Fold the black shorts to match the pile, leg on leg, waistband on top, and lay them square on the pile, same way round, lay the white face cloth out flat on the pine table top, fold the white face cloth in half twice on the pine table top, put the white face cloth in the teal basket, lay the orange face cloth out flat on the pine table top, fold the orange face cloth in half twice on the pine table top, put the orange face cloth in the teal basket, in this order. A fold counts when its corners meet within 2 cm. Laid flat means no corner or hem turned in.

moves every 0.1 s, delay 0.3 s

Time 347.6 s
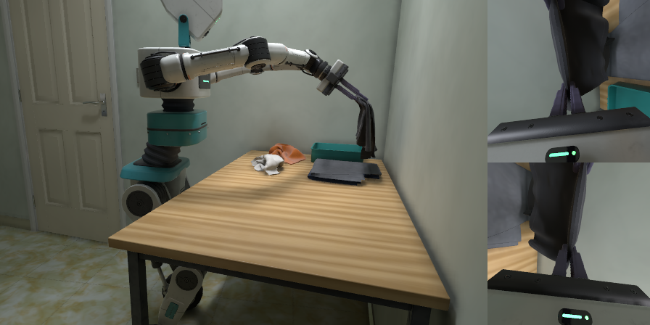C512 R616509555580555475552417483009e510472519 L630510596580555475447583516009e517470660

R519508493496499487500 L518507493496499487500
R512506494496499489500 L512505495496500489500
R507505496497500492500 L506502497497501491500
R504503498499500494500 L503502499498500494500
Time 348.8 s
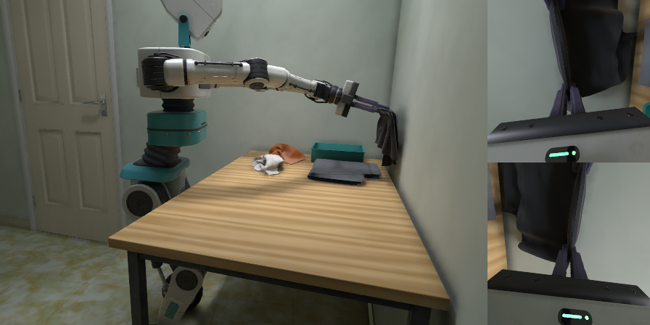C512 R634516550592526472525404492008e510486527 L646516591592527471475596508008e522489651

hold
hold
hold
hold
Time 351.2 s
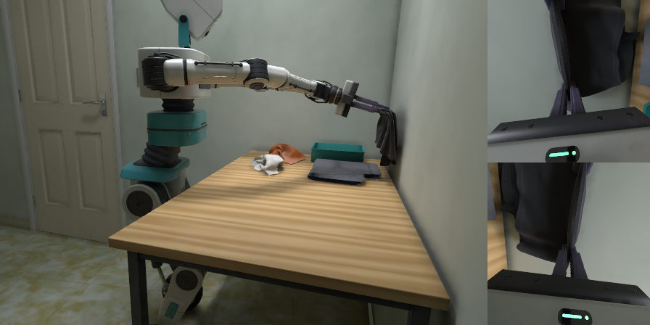C512 R634516550592526472525404492008e510486527 L646516591592527471475596508008e522489651

R500502500 L500502500
R500506499499500499500 L500506500500500499500
R499511500 L499511501
R498515500 L499514501499500499500
R497518500500500499500 L498517501
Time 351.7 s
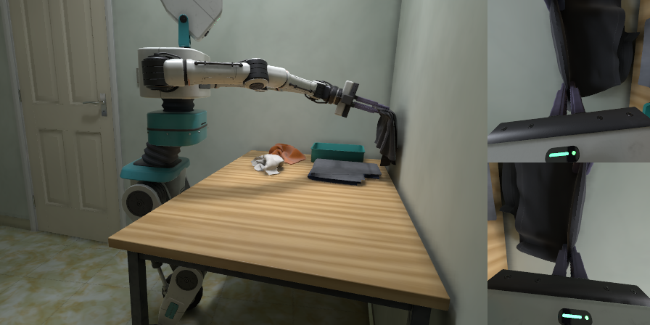C512 R634516550592526472525404492008e510486527 L646517591592526471475596508008e522489651

R497520500 L497521501500500499500
R496522501500501500500 L496522502
R495522502500500502500 L495522503501500501500
R493522502501500504500 L493521503501500503500
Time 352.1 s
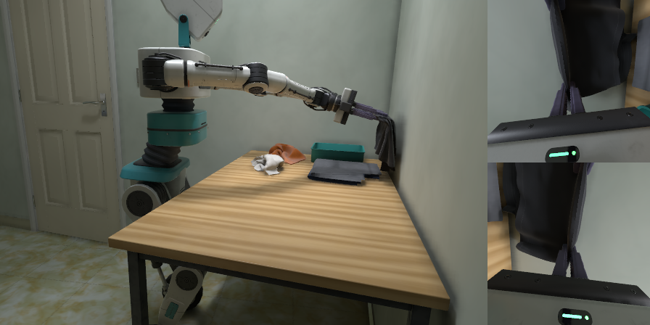C512 R633523550593525472524403493008e510490527 L646524591592526471475597507008e521495651

R491521501502500504500 L491520502501500504500
R487519503502500505500 L487519504502500506500e499494508
R483516504502500507500 L484516505502500507500e497488512
R480511506502500507500 L481511506502500507500
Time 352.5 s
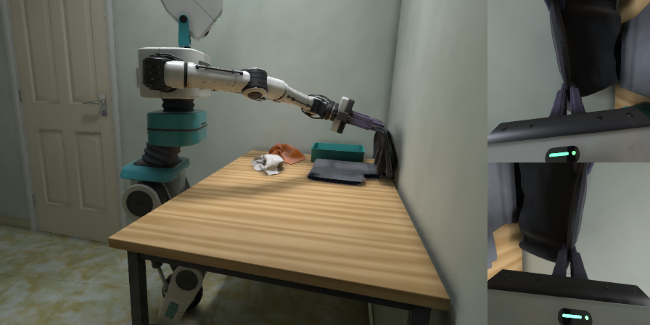C512 R630533551591529472528404491008e510494527 L643533592591529471473596509008e520500653

R479508506502501507500 L479509507502500507500
R479508506502501507500 L478508507502500507500
R479508506502500507500 L478508507502500507500
R479508505502500506500 L479509507502500506500
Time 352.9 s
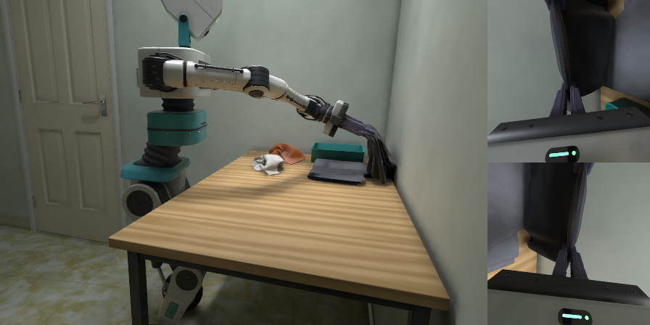C512 R623540553588538473537408488008e511492522 L636540594588538472463592512008e519497657

R479509506501500506500 L480509506502500506500
R481509505501500505500 L482509506502500505500
R485508504501500504500 L485507505501500504500
R489506503501501503500 L488506504501500503500
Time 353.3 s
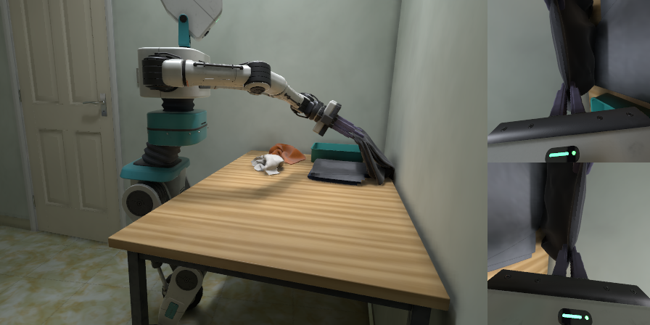C512 R613543556584547474545412486008e512489518 L626544597584547474455588514008e517493664

R492504502 L492504503501500502500
R496502501500500501500
R499501500500500501500
hold
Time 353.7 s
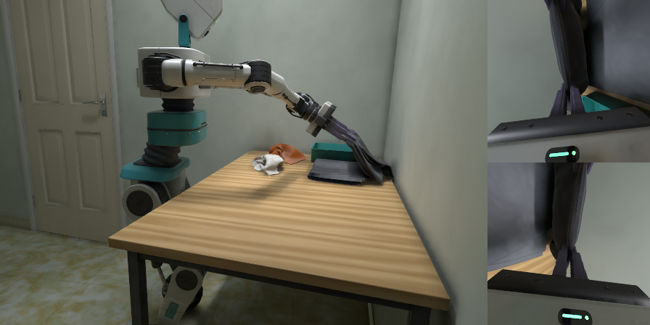C512 R607546558581552475550415484008e512488516 L620547599581552475450585516008e515492668

hold
hold
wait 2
R497501500 L497501501500500501500
R494503501500500501500 L494503502
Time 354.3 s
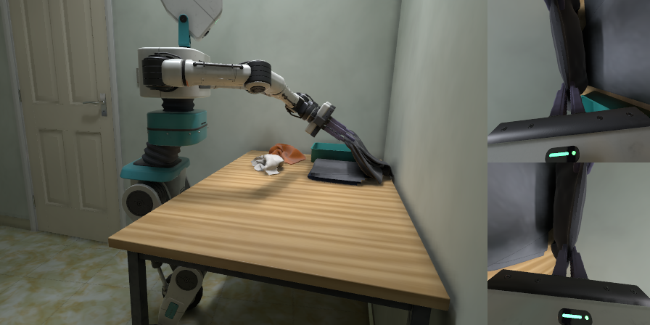C512 R607547558581553475550415484008e512488516 L620547599581553475450585516008e514492668

R491505502501500502500 L491506503501500502500
R488508503501500503500 L488508504
R485511504501500503500 L486510505501500503500
R484513505501500503500 L484513505501500504500
R484514504501500503500 L484514505501500503500
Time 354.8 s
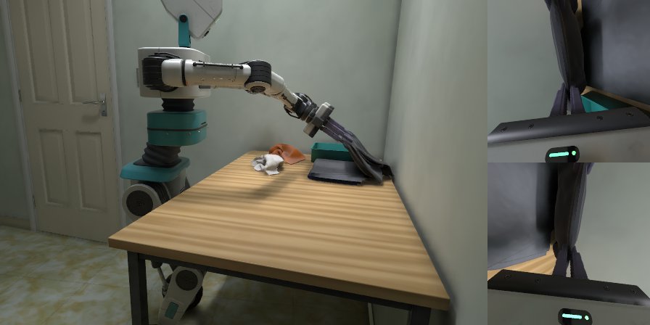C512 R605548559580554475552416484008e512488515 L617549600580554475448584516008e514492670

R484514504501500504500 L484515505501500503500e497500505
R484515504 L485515505501500504500
R485515504500501503500 L485515505501500503500
R486516504501501503500 L485517505501500503500
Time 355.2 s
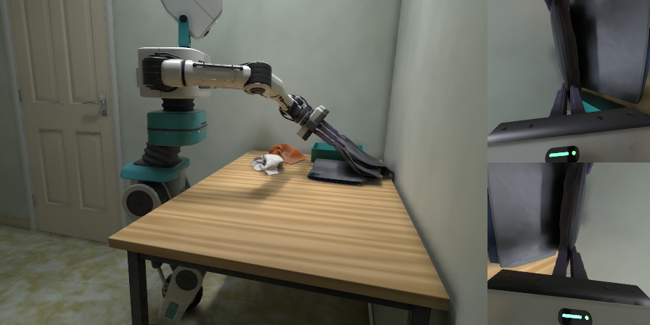C512 R598554561578558476555419483008e512490514 L611554602578558476445582517008e511493673

R486517504501500503500 L487517505501500503500
R487518503501500503500 L488518503501500503500
R489518503501500503500 L488518503501500503500
R490517503 L490516504
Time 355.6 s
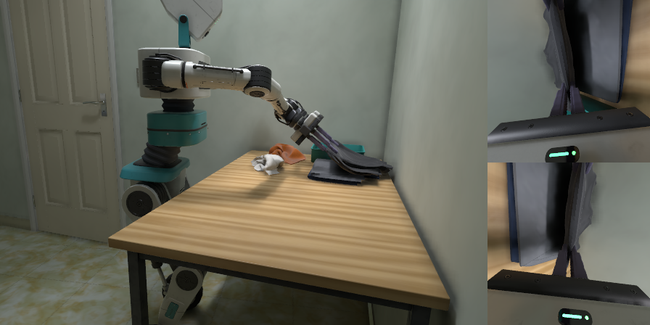C512 R592561563575562476559421481008e512493515 L604561604575562476441579519008e510494676

R492514502500500501500 L492514503500500501500
R494510501500500501500 L494511502500500501500
R496507501 L496507501
R498503500500500501500 L498504501
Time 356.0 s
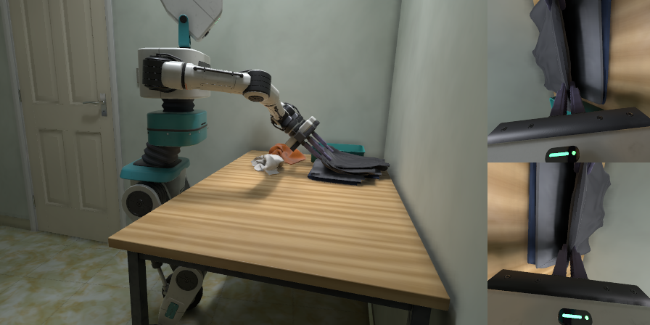C512 R587568564573565478562424481008e512496515 L599568605573564477439576520008e508497677

R499501500 L499501501500500501500
hold
L500500500
hold
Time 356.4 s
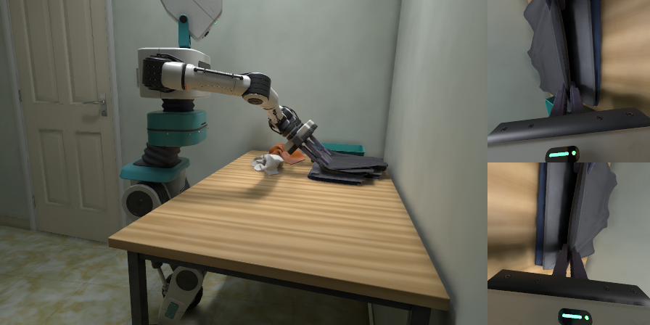C512 R585572565572565478562424481008e511498516 L598572606573565477438576519008e508499677

R499500499 L499500500
R498500499 L498500500
R496500499 L496501499
R495501498500500501500 L495501499501500501500
R494501498 L494501498
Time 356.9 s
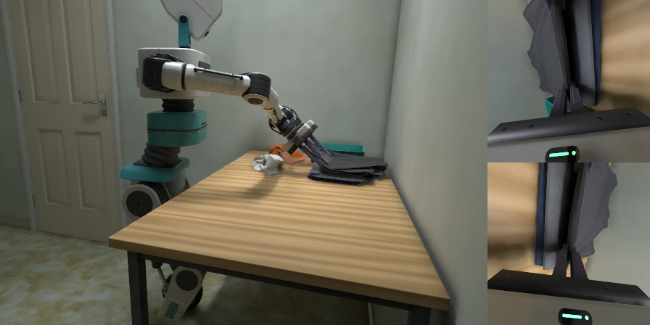C512 R585572565572565478562424481008e511498516 L598572606572565477438576519008e508498677

R494501497 L494501498
R493501498 L493501498
R493501498501500501500 L493501498500500501500
R494501497 L494501498
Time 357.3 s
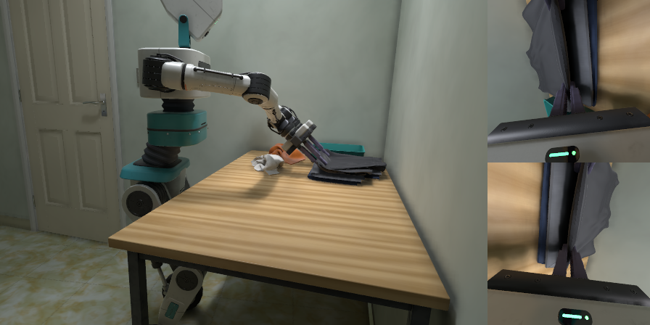C512 R583572564572566478563425481008e511498514 L596572605572566478437575520008e508499678

R495501498500501501500 L495501498
R496501499 L496501499
R496501499500500501500
L499501500500500501500
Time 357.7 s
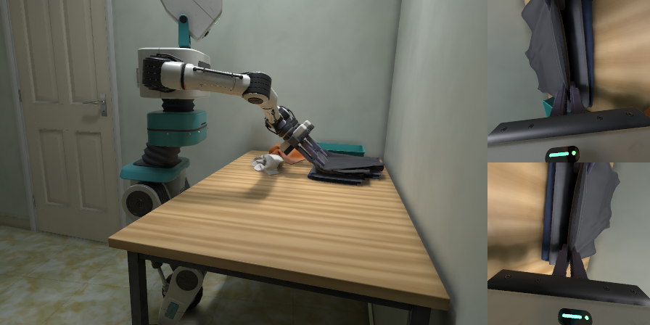C512 R580572564572566479563425480008e511497512 L593572605571566478437575520008e507499678

hold
R500500500
hold
R500500500500500500508 L500501500500500500508
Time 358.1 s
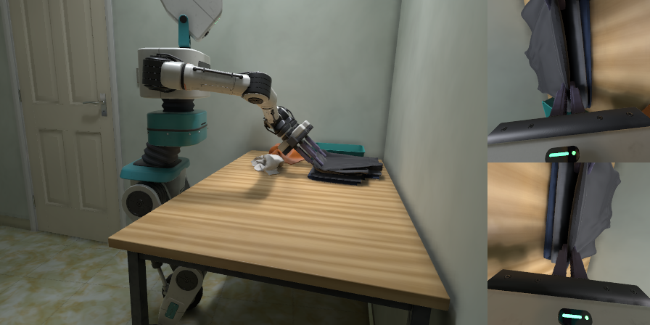C512 R579573563571567478564425480008e512497512 L592572604571566477437575520008e507499678

hold
hold
hold
hold
R500500500
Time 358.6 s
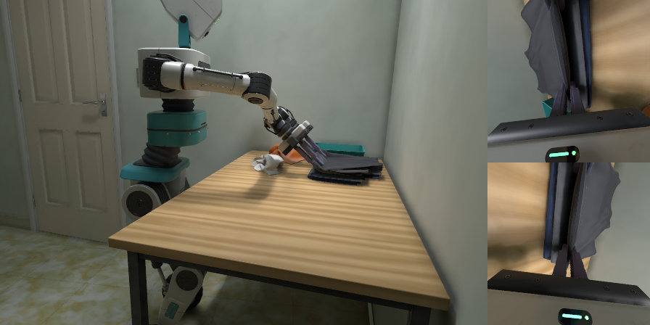C512 R579572563571567478563425480008e512497512 L592573604571566477437575520008e507499678

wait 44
R500500500500500500512 L499500500500500501512
R501499500 L500499500
R502497499500500500526 L502498500500499500526
R504495499 L504496499
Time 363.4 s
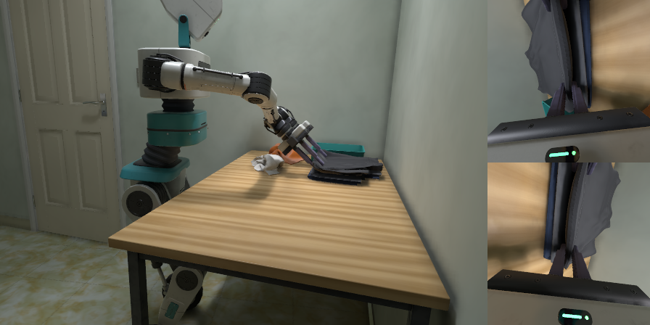C512 R579573563571567478564425480016e512497512 L592573604571566477437575520016e507499678

R505495499500500500540 L503498499500500501529
R505495499 L502499499
R502500500500500502515 L501501500501500502515
R504497499 L503499499
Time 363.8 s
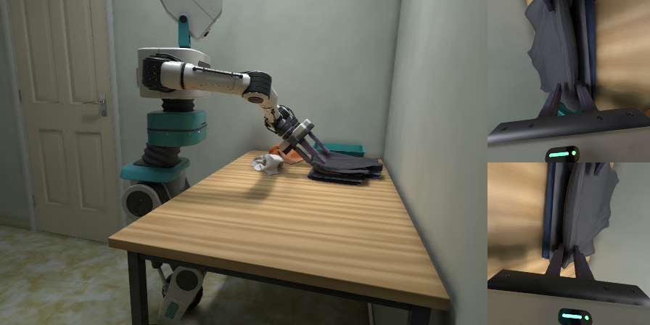C512 R580571563571567478564425480035e512497512 L594570604572566478437575519041e507499678

R502499500 L502501499
R504497499 L504498499
R505495499 L505497499
R502497499 L503497500
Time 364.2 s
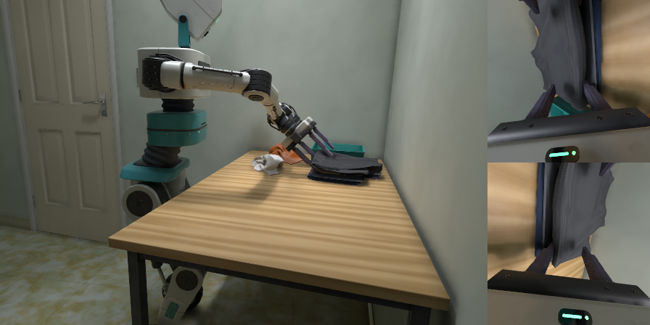C512 R582568562571567478564426480069e512495511 L595568603572566478437575520069e508497677

R497499501 L498497500
R492499502 L493497502
R489498503 L490498503e495496507
R487498504 L487498504
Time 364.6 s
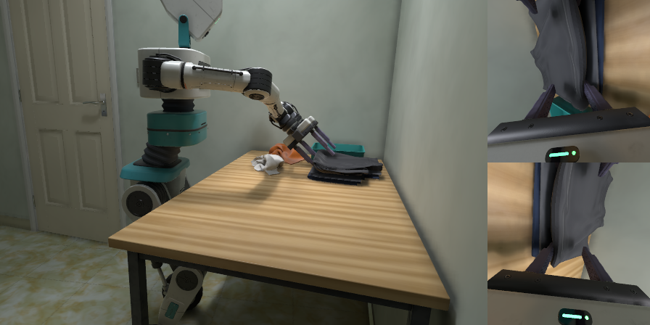C512 R584567562571567478564426480070e512494511 L596567603571567478436574520070e509496676

R486497504 L486497504
R485496505500500501500 L485496505500500502500
R485494504501500503500 L485494504501500503500
R486492504501500504500 L487492504501500504500
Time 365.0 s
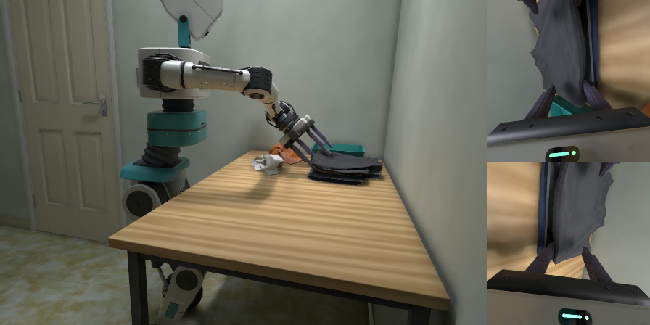C512 R579566563571567478564426480070e512494511 L592566604571567478436574520070e507495679

R488490503501500504500 L488491503501500504500
R490489504501500504500 L490488503501500504500
R492487503501500504500 L491487502501500504500
R494486502501500504500 L493485502501500504500
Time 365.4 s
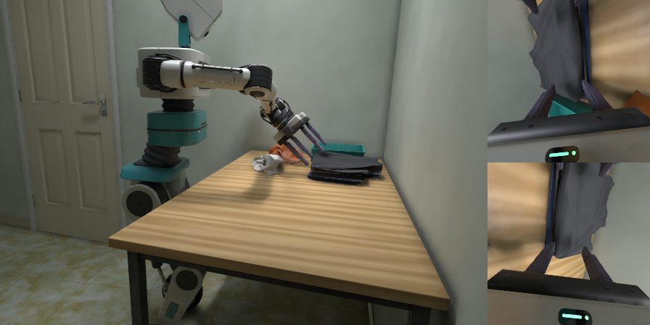C512 R573564565569570479566428479070e512492510 L586564606569570479433572521070e504493682

R494485501501500504500 L494485502501500504500
R495485501501500504500 L495485501501500504500
R496485501501501503500 L496485501501500503500
R496485501501501503500 L497485501501500503500
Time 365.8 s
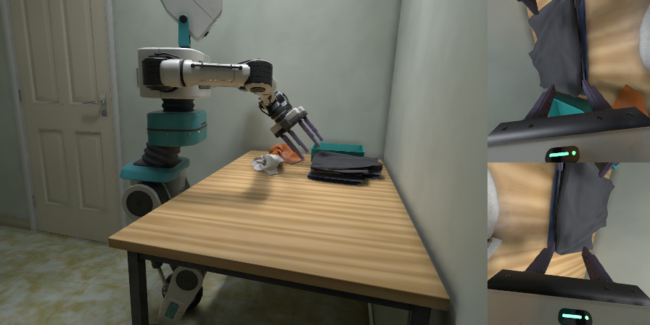C512 R569558566564574480571433478070e512488508 L582558607564574480429568522070e503488684

R497484501500500503500 L497485501501500503500
R498484501500500503500 L498484500501500503500e500487499
R498485501501500503500 L498485501501500503500
R499486500501500502500 L499486501501500502500
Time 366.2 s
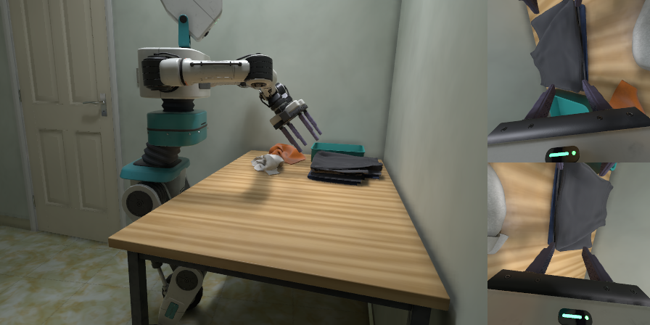C512 R567551567560577481574437477070e512484507 L580551608561577481426564523070e502484685

R499488500501500502500 L499488500501500502500
R500492500 L500491500
R501494500 L500494500500500501500
R500497500
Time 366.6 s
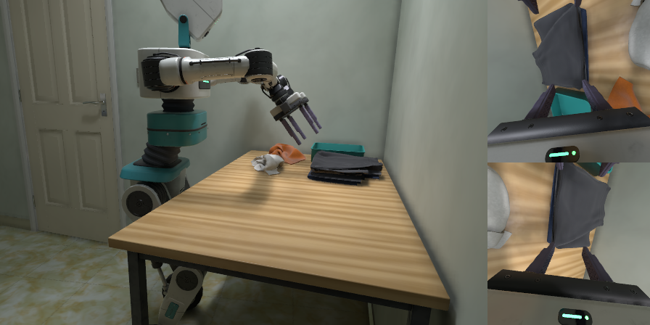C512 R566545567557580482576440476070e512481506 L579545608558580482424560524070e502480684

hold
hold
hold
R503501498
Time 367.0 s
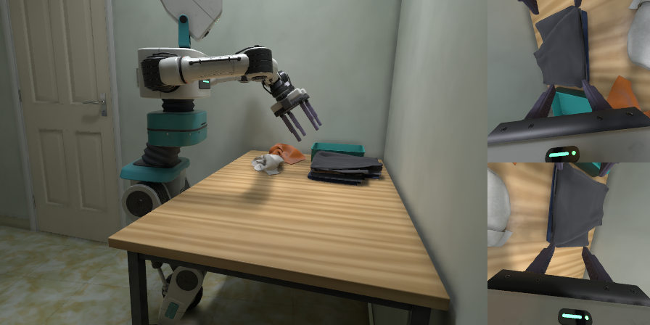C512 R566542567556581483577441476070e512479506 L579542608556581482423559524070e502478684

R506501496500500501496
R509501494500499501500
R512502492500499500490
R515503489500499500500
R517504488500498501494
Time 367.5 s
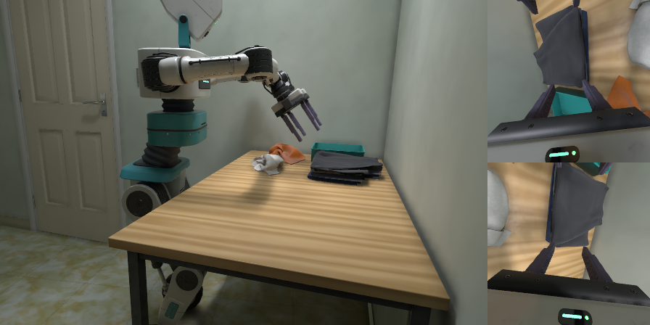C512 R567542566556581483577441476070e512479505 L579542608556581482423559524070e502479684

R518506488
R517507488500499501494
R517508488500499501500
R517509489501498500493
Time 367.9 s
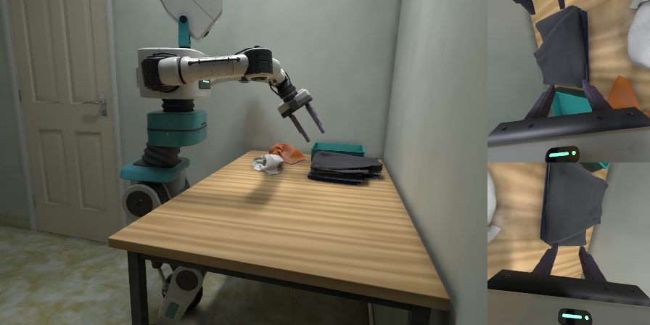C512 R574543562556582484578442477054e511480502 L579542608556581482423559524070e502479684

R516510489501498500500
R516510489500498501493
R515512490500498501500
R514514491500498500492
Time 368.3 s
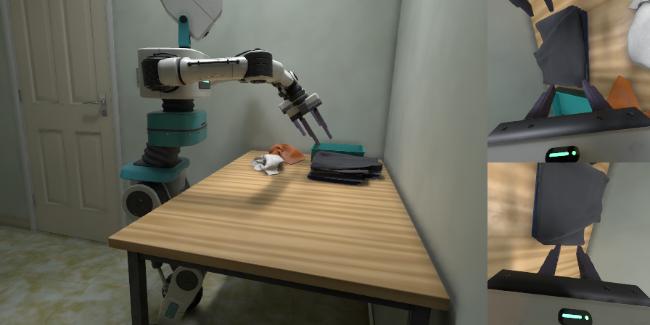C512 R581547557555582485580443479041e511483500 L579542608556581482423559524070e502479684

R514515491500498500500
R513516492501498501491
R512518494501498501500
R510519495500498500492
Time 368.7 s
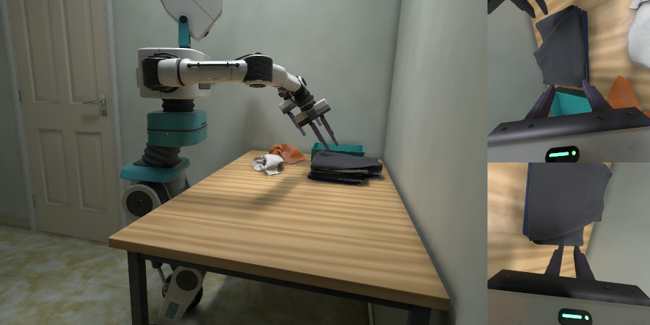C512 R588552552554583487581444481026e511486498 L579542608556581482423559524070e502479684

R508520496500499500500
R507520497500500500493
R504521498
R502521499
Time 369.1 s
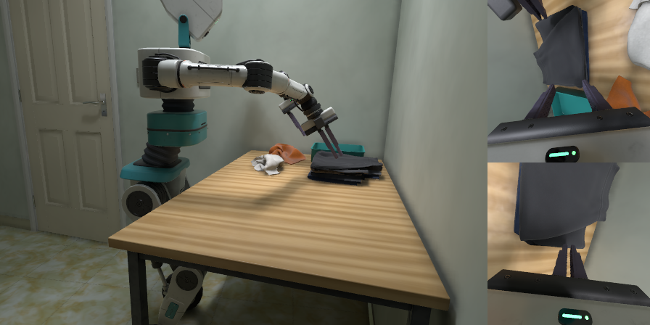C512 R593560549553584489582446483007e511490498 L579542608556581482423559524070e502479684

R501520500
R501517500
R500512500
R500508500
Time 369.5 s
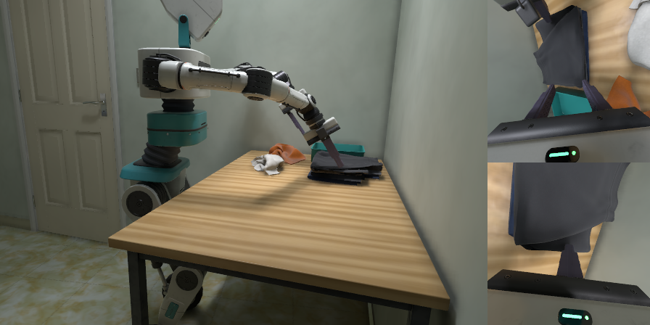C512 R595569548553584489582446483000e511496500 L579542608556581482423559524070e502479684

hold
hold
hold
R500504500
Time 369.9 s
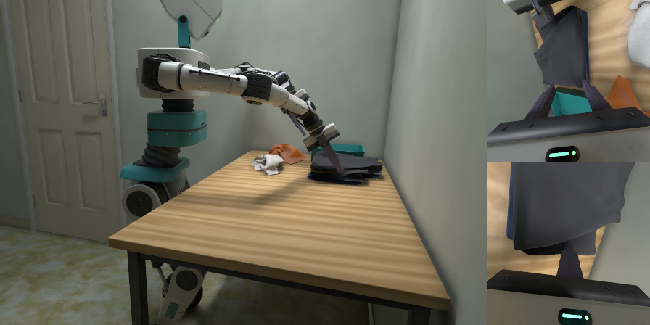C512 R595573548554584489582445483000e511498501 L579542608556581482423559524070e502478684

R500503500
R500502500
hold
R498502500
R497502501
R496503501
R495502502
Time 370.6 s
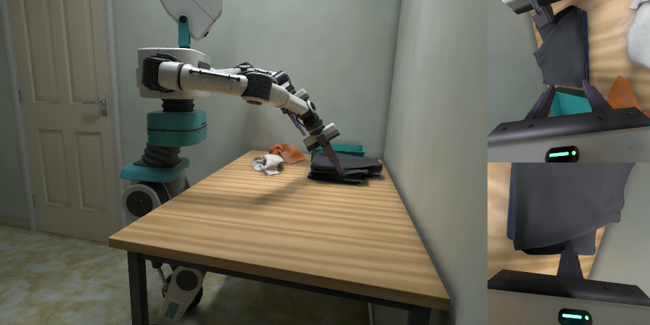C512 R595573548554584489582445483000e511498501 L579542608556581482423559524070e502479684

R494502502
R494502502
R495502501
R495502501
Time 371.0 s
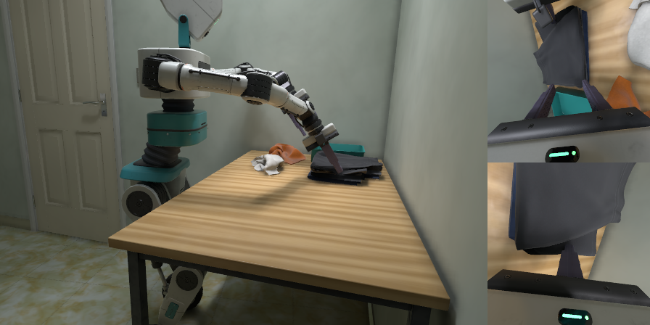C512 R594573548554583489582445483000e511498500 L579542608556581482423559524070e502479684

R494502501
R494502501
R495502502
R495502502
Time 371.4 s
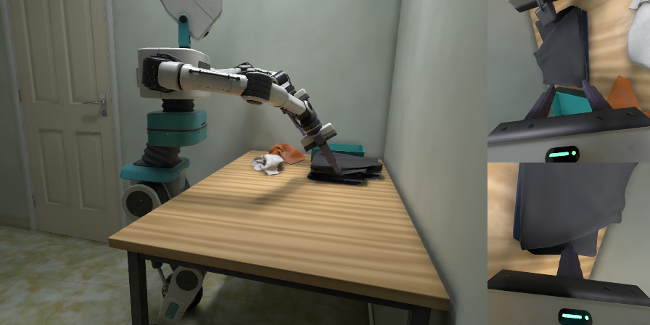C512 R593573549554583489582445483000e511498500 L579542608556581482423559524070e502479684

hold
hold
hold
R498501500
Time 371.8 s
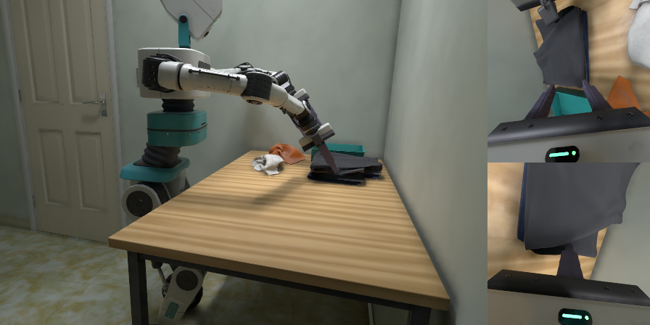C512 R591573549554583489582445483000e511498499 L579542608556581482423559524070e502479684

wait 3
R498501500
R496501501
R495501501
R495501501
R496501500
R496501500
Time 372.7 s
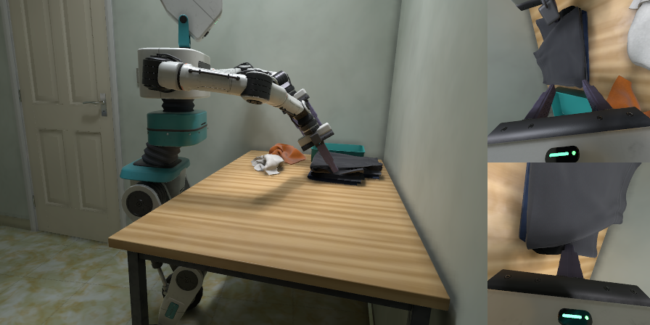C512 R590573550554584489582445483000e511497499 L579542608556581482423559524070e502479684

R495501501
R495501501
hold
hold
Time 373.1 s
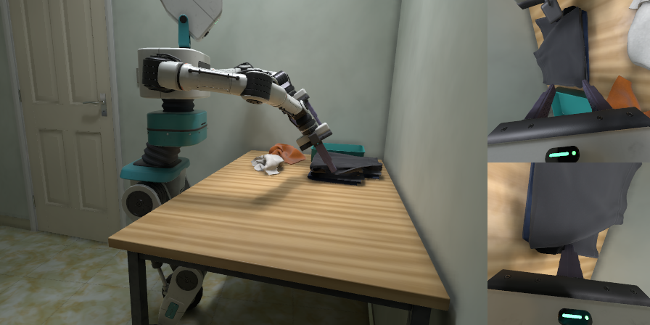C512 R589573550554584489582445483000e511497498 L579542608556581482423559524070e502479684

hold
R499499500
R499497500
R499493499
R500489499
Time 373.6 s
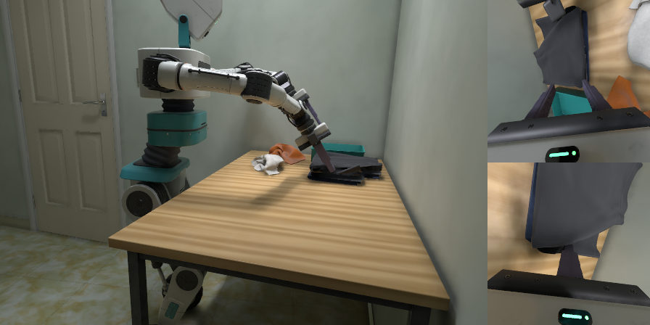C512 R588573550554584489582445483000e511497498 L579542608556581482423559524070e502479684

R500487498
R500486498500500500510
R500486497500500500507e500488496
R500486497500500500509
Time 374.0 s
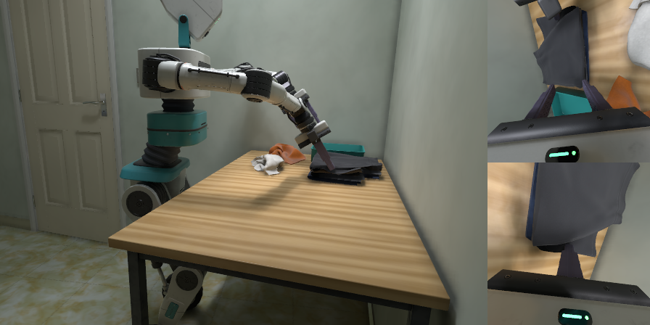C512 R587570550553584489582445483000e511496497 L579542608556581482423559524070e502479684

R499486497
R499486496
R499486495
R499486495500500500504
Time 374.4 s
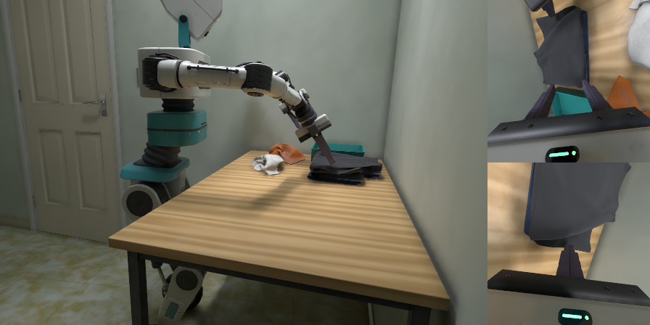C512 R587564549554584489582445483010e511491495 L579542608556581482423559524070e502478684

R499488495
R499491496
R499493496
R499495497
